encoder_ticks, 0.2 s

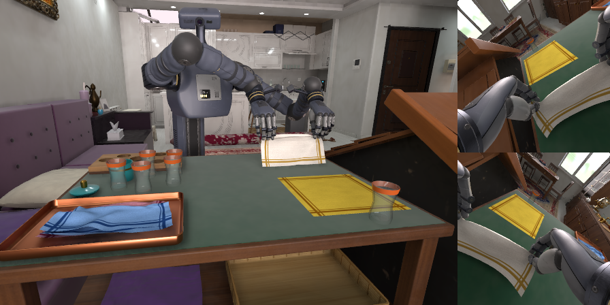R joints 104 4 -108 109 61 -91 132, 479 50 106, 12 7 -99, 92 -37 9, 0, tips 16 45 121, 21 58 125, 4 55 124, -13 53 122, -28 55 109. L joints 38 48 -27 113 57 -76 19, 548 220 104, 4 -13 -99, -92 37 -9, 0, tips 16 -45 122, 22 -58 126, 4 -54 123, -12 -51 122, -28 -53 109. Torso joints 575. Base. Camera 1156 -581 286, -80 54 -26, 55 83 0
3228,2092,820,3288,2739,1008,3546,0,16,45,121,21,58,125,4,55,124,-13,53,122,-28,55,109,2477,2592,1740,3331,2697,1185,2262,0,16,-45,122,22,-58,126,4,-54,123,-12,-51,122,-28,-53,109,575,0,0,2048

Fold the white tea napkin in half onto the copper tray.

3250,2106,838,3308,2751,989,3538,0,17,56,117,20,48,122,4,53,123,-13,53,122,-28,55,109,2502,2587,1743,3346,2701,1164,2279,0,17,-59,116,21,-45,121,4,-53,123,-12,-51,122,-28,-53,109,575,0,0,2048
